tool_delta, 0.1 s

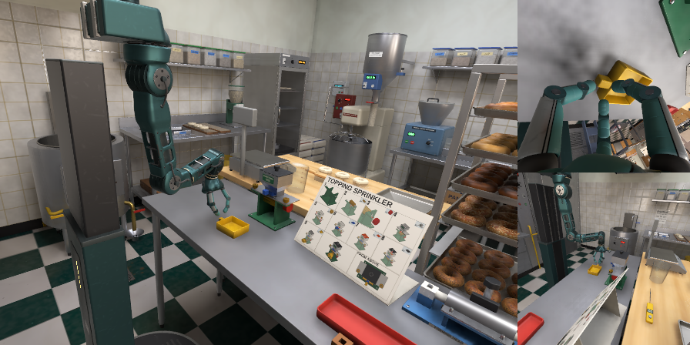R -136 576 1140, 33 90 -29, 67 -44 -59, 30, tips 0 -23 153, 20 11 152, -20 12 152. Base. Camera 634, 2 32 95, 100 -6 0

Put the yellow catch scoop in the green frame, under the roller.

R501495521500500500501t500500500i500500500m499500500 B500500500
